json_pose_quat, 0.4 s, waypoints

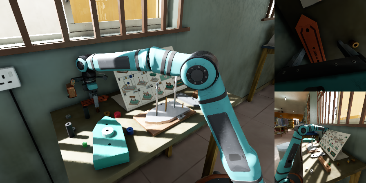R 713 497 16, 0 0 -100, -100 -6 0, 110. Camera -101 584 448, 82 -37 -44, -43 -90 -5
{"arm": {"position": [0.713, 0.497, 0.016], "rotation": [0.000, -0.728, 0.686, 0.000], "gripper": 0.110}}

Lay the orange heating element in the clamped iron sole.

{"arm": {"position": [0.713, 0.497, 0.017], "rotation": [-0.001, -0.728, 0.686, 0.000], "gripper": 0.042}}
